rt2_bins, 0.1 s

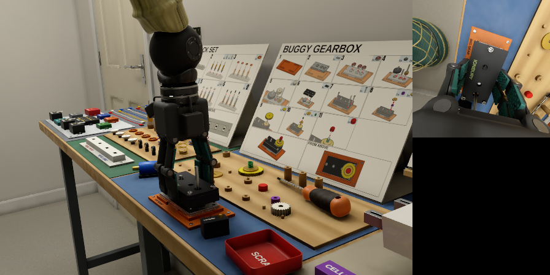R 711 -66 42, 1 0 -100, 94 -33 1, 57. Camera 213 -556 291, 73 64 -24, 65 -76 -6

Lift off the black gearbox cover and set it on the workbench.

0 128 128 133 128 128 128 144
